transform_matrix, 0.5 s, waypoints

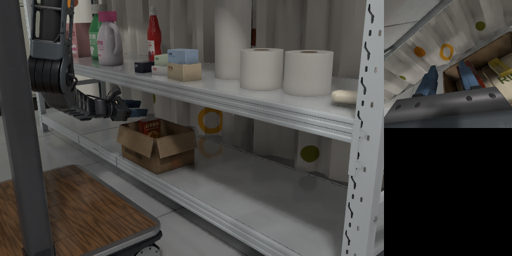R 632 246 304, 99 -1 -15, -7 -91 -40, 48. Camera -89 -991 631, 59 76 -28, 78 -62 -2
matrix: 0.135 -0.071 0.988 0.632 -0.404 -0.915 -0.010 0.246 0.905 -0.398 -0.152 0.304; gripper: 0.048

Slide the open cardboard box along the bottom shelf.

matrix: 0.238 -0.010 0.971 0.621 -0.217 -0.975 0.043 0.297 0.947 -0.221 -0.234 0.282
